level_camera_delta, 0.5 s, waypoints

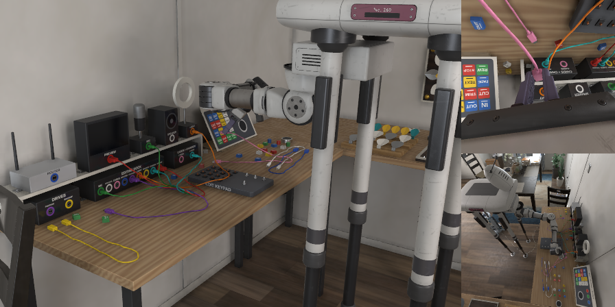R -13 518 1954, -55 82 15, -25 1 -97, 16. Base. Camera 665, 0 30 95, 100 -1 0

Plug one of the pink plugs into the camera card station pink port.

R405525430500533500484 B500500500
